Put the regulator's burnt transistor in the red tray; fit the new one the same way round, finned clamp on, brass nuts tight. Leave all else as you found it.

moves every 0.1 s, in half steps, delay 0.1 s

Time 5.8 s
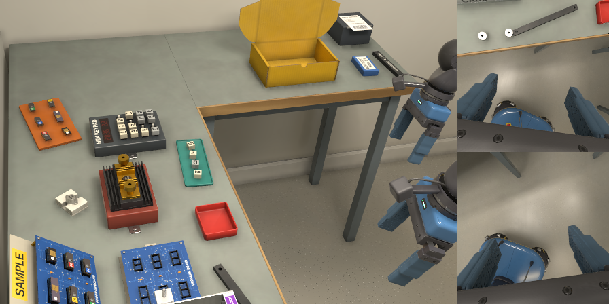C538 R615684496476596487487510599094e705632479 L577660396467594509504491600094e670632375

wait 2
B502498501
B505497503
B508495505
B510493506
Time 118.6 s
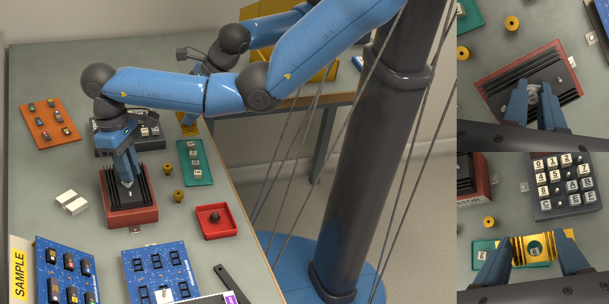C538 R487696533452587486471500596058e575643594 L463701479524596490464500407018e527634473

L500510500
L500510500
L500510500
L500506500
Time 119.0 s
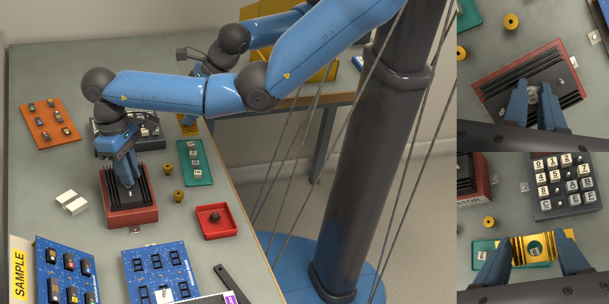C538 R487696533452587486471500596058e575643594 L462704479525596490464500407018e526634473

hold
hold
L502502501500500500513
hold
hold
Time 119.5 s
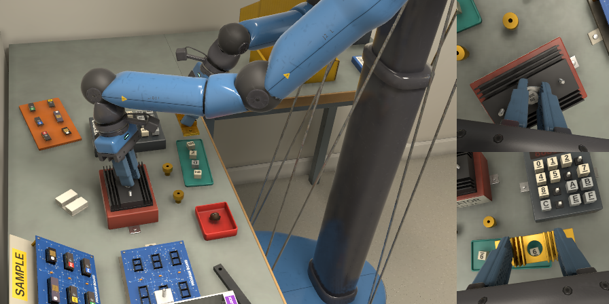C538 R487696533452587486471500596058e575643594 L462704479524597490464500407018e526634473

hold
L500498500
L500492500
L502484496499496502500
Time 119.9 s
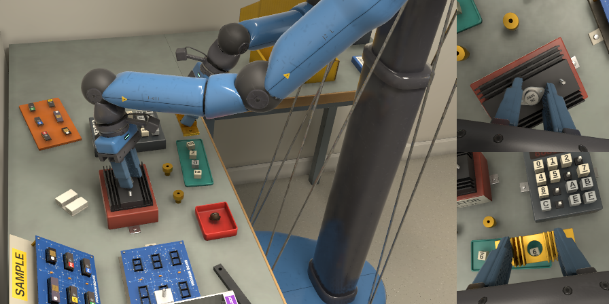C538 R487696533452587486471500596058e575643594 L463704479524597490464500407030e526634473

L512472486495482506500
R497498496 L524464470491464513503
R493496483 L540462451486440524500
R484496465 L552464436482422531506
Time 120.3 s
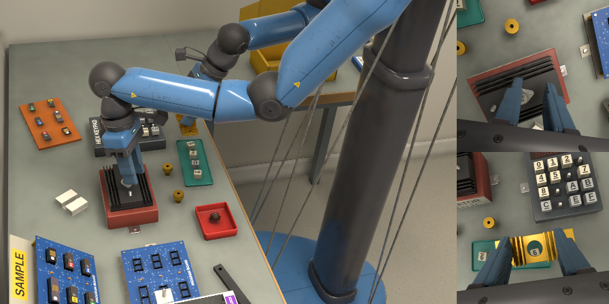C538 R486696532452587486471500596058e575643593 L466698475519598490484493402030e532638471

R469494442 L560466425485412535500
R456492422 L565470418488406538500
R450492408 L566476417492404538500
R448492403 L566478417497404541505
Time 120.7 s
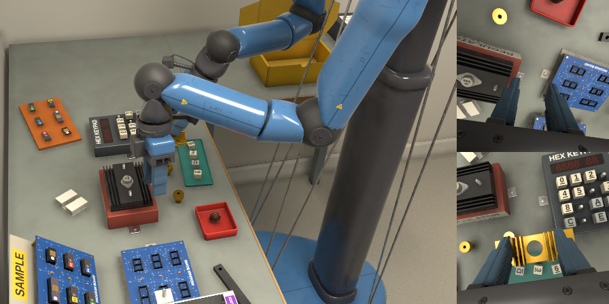C538 R479695518452587486471500596058e564648586 L479691458499599486552488415036e555648466

R446492402 L568482418502404541500
R447494404 L569484416506406541500
R447498404 L569486416512406544500
R450504408 L567490419515410546504
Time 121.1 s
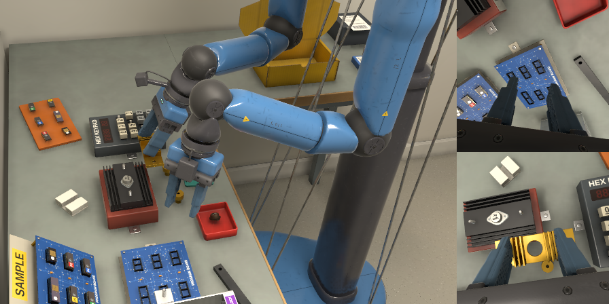C538 R467694496452587486472500596058e547651569 L494687440479596482595515472041e579651466

R457508421 L561498427517420542500
R467510441 L551502438518432536500
R479506465 L531504460513456524500
R492502485 L517504479505478512500
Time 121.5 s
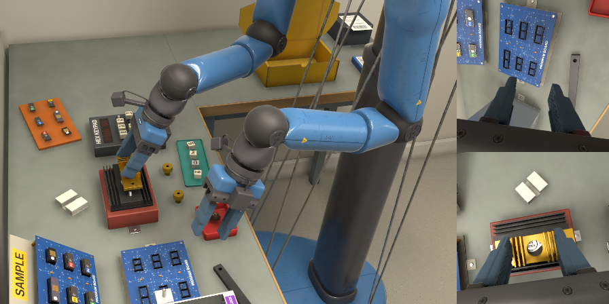C538 R458696480452587486471500596058e535649553 L507686425463590478586542529045e596649475

R499502497 L508502493503490504500
R500500500
hold
hold
hold
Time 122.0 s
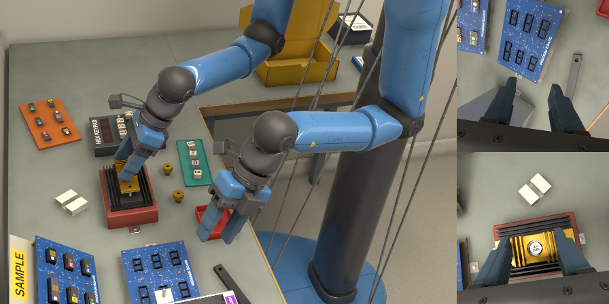C538 R457696479452587486471500596058e534648551 L508686423461589477582544536045e598648477

R502502501
R502506501
R502508501
R500508500
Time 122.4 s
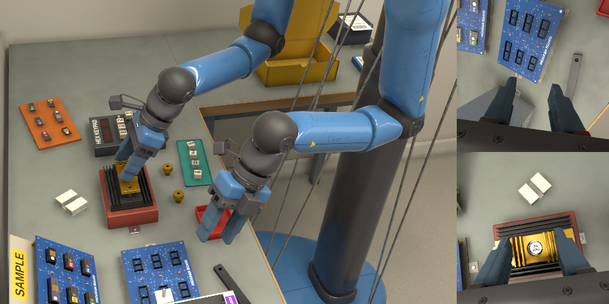C538 R458697479452587486471500596058e534648551 L508687423462589477582544536045e598648477

R500510500
R500510500
R501510503
R501510503
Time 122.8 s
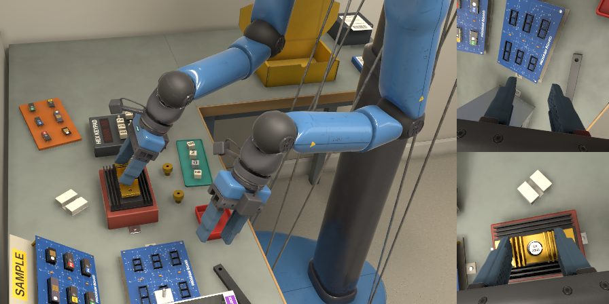C538 R458699479452587486471500596058e534648551 L508687423462589477582544536045e598648477

R500508500
R500506500
hold
hold
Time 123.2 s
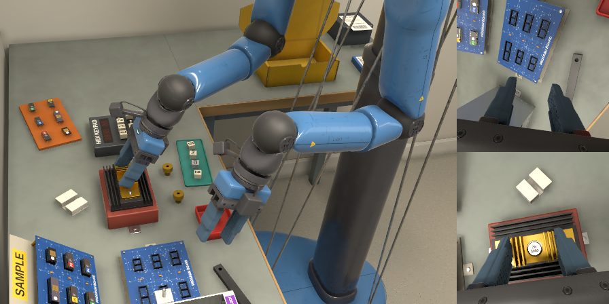C538 R458701479452587486471500596058e534648552 L508686423462589477582544536045e598648477

R500502500500500500510
R500502500500500500508
hold
hold
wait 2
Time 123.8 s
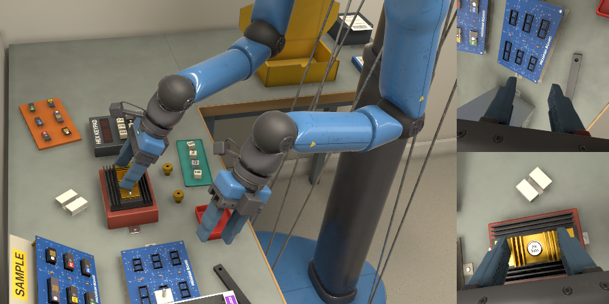C538 R458701479452587486471500596066e534648552 L508686423462589477582544536045e598648477

R500500500
R500496500
R501488503
R502474510500502500500
R505468527498504499497 L499500506
R508464551496508498500 L495506520504496497500
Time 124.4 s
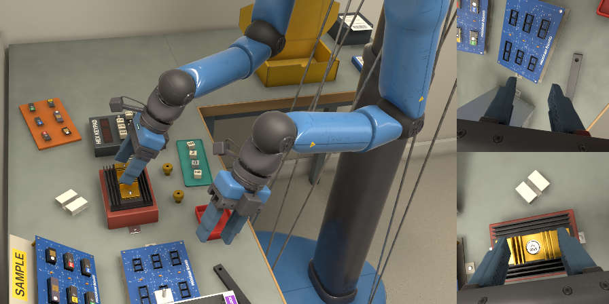C538 R458697481452587486472500596066e534649552 L508687423462589477582544536045e598648477

R509462576496512496494 L487514540509490496500
R513466596496516496500 L478522567513482491500
R515472606494518495497 L472530587517476488500
R515478608493518496500 L468536596520474487500
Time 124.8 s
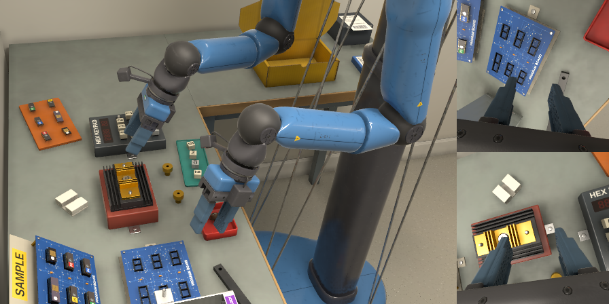C538 R461690499453588487482505598057e541651562 L504691435468593481580537547045e598649473

R515482608495518497496 L469538598521472486500
R515486608496518496500 L468538600519470485500
R515490608496518496497 L468538600519470485500
R515492610496518496500 L466540599518472482500
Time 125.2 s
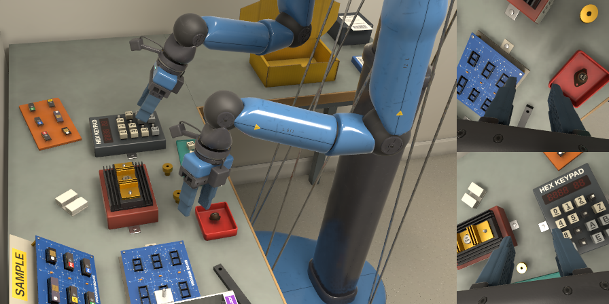C538 R464686523455588489495510599050e553651573 L497699456482598488570521568045e589650466

R515496610496516496497 L468540596517472484500
R515502606495516497500 L471538590514472485500
R514506589496516498500 L475534577512476486500
R508506564498512499500 L483524552510484489500
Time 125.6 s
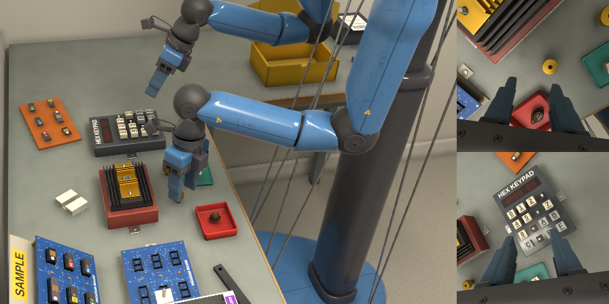C538 R467686546456589490508515599047e567648576 L490708477496600497556505583045e573651466

R505506538498506499500 L492514530507492495500
L496506512503496499500
R501500503
hold
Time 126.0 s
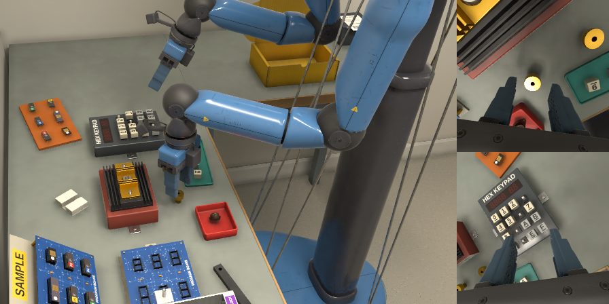C538 R468687553456589491512516598047e572647573 L489711483500600500551500586045e567650468

hold
L500506500500500500495
L500514500500500500492
L500522500
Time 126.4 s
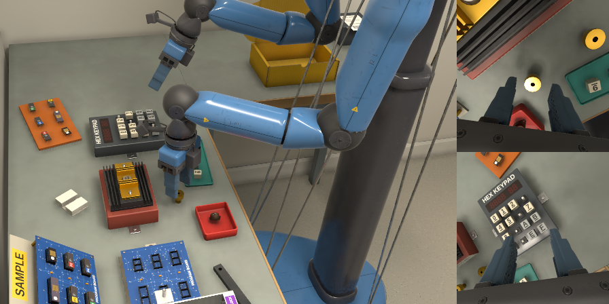C538 R468687554456589491512516598047e572647573 L489712483500600500551500586045e567650468

L501526498
L500520500
R500500500 L500514500
hold
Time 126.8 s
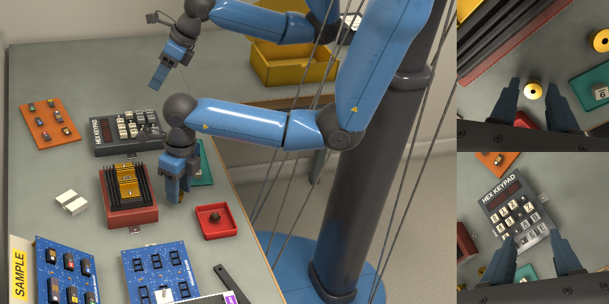C538 R468687553456589491512516598047e572647573 L488716483500600500551500586037e567650468

hold
L500498500500502500475
hold
L500500500
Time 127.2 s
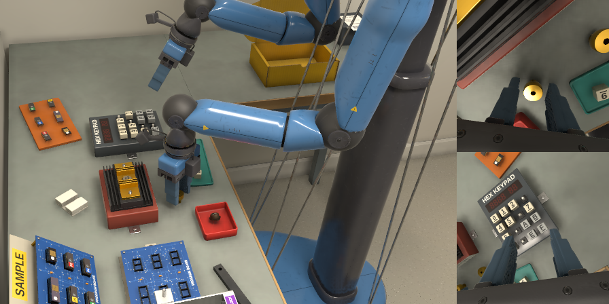C538 R468687553456589491512516598047e572647573 L488717482500600500552500586037e567650468

hold
hold
hold
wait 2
L500492500500498500500
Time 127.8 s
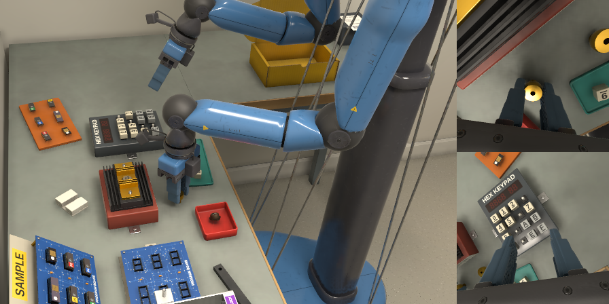C538 R468687553456589491512516598047e572647573 L488717482500600500552500586024e567650468

L498480499
L489458495500494500500
L477436488500488500500
L460426478500484500500
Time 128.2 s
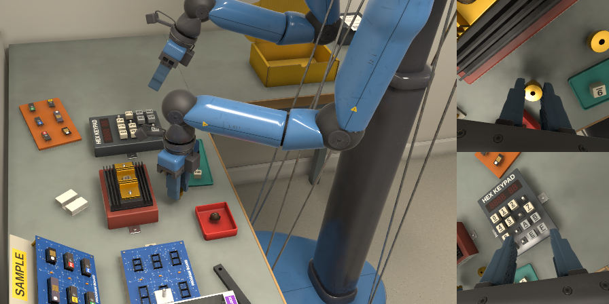C538 R468687553456589491512516598047e572647573 L487712482500600500549500587024e566650468

L444428470500480500500
L427446462500480500500
L418468457500480500500
L429490463500484500500
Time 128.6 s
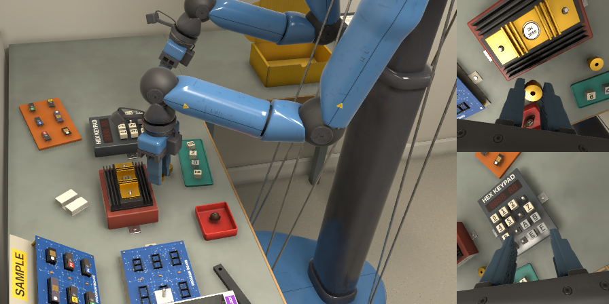C538 R468687554456589491512516598047e572647573 L476698476500600500537500593024e555648468

L445502471500488500500
L470504483
L491502496499498502500
L500500500
